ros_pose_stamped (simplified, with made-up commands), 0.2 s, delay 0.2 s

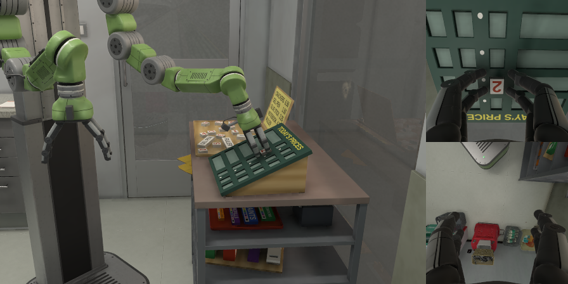R 495 -229 210, 0 0 -100, 61 80 0, 126, tips 18 -74 147, 18 74 147, -18 74 147, -18 -74 147. L 627 354 109, 24 32 -92, -78 63 1, 36, tips 18 26 147, 18 -26 146, -18 -24 146, -18 24 146. Base. Camera 1389 -689 565, -65 69 -32, 73 69 1
right_pose: {position: {x: 0.4947, y: -0.2290, z: 0.2099}, orientation: {x: -0.320, y: -0.947, z: 0.001, w: 0.001}}
right_gripper: {position: 0.1261}
right_thumb: {thumb_x: 0.0184, thumb_y: -0.0738, thumb_z: 0.1467}
right_index: {index_x: 0.0184, index_y: 0.0737, index_z: 0.1467}
right_middle: {middle_x: -0.0184, middle_y: 0.0737, middle_z: 0.1467}
right_ring: {ring_x: -0.0184, ring_y: -0.0737, ring_z: 0.1467}
left_pose: {position: {x: 0.6270, y: 0.3543, z: 0.1093}, orientation: {x: -0.420, y: 0.884, z: 0.093, w: 0.181}}
left_gripper: {position: 0.0362}
left_thumb: {thumb_x: 0.0184, thumb_y: 0.0258, thumb_z: 0.1467}
left_index: {index_x: 0.0184, index_y: -0.0264, index_z: 0.1464}
left_middle: {middle_x: -0.0184, middle_y: -0.0244, middle_z: 0.1456}
left_ring: {ring_x: -0.0184, ring_y: 0.0242, ring_z: 0.1455}
base: {forward: 0.0000, left: 0.0000, turn_left: 0.000}

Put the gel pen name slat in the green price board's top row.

right_pose: {position: {x: 0.4944, y: -0.2293, z: 0.2099}, orientation: {x: -0.320, y: -0.947, z: 0.001, w: 0.000}}
left_pose: {position: {x: 0.5755, y: 0.3634, z: 0.1250}, orientation: {x: -0.468, y: 0.864, z: 0.077, w: 0.167}}
left_gripper: {position: 0.0415}
left_thumb: {thumb_x: 0.0184, thumb_y: 0.0288, thumb_z: 0.1467}
left_index: {index_x: 0.0184, index_y: -0.0291, index_z: 0.1464}
left_middle: {middle_x: -0.0184, middle_y: -0.0289, middle_z: 0.1466}
left_ring: {ring_x: -0.0184, ring_y: 0.0286, ring_z: 0.1465}
